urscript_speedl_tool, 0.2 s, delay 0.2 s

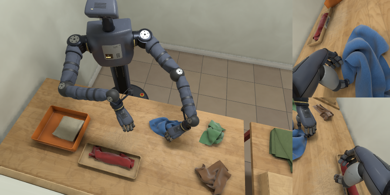R -115 1016 454, 0 100 0, 58 0 -82, 33, tips 15 23 124, 21 70 125, 4 70 125, -12 71 122, -27 73 109. L 162 1197 453, 0 100 0, 96 0 27, 44, tips 15 -17 125, 21 -77 125, 4 -76 125, -12 -77 122, -28 -79 109. Base. Camera 1219, -1 85 53, 100 1 0

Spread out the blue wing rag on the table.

speedl(in_tool([0.000, 0.000, 0.000, 0.00, 0.00, 0.00]), a=5) # right
rq_move(168) # right
set_thumb([0.000, 0.000, 0.000]) # right
set_index([0.000, 0.000, 0.000]) # right
set_middle([0.000, 0.000, 0.000]) # right
set_ring([0.000, 0.000, 0.000]) # right
set_little([0.000, 0.000, 0.000]) # right
speedl(in_tool([-0.001, 0.002, 0.003, 0.00, 0.00, 0.00]), a=5) # left
rq_move(136) # left
set_thumb([0.000, 0.000, 0.000]) # left
set_index([0.000, 0.000, 0.000]) # left
set_middle([0.000, 0.000, 0.000]) # left
set_ring([0.000, 0.000, 0.000]) # left
set_little([0.000, 0.000, 0.000]) # left
set_base([0.000, 0.000, 0.00])
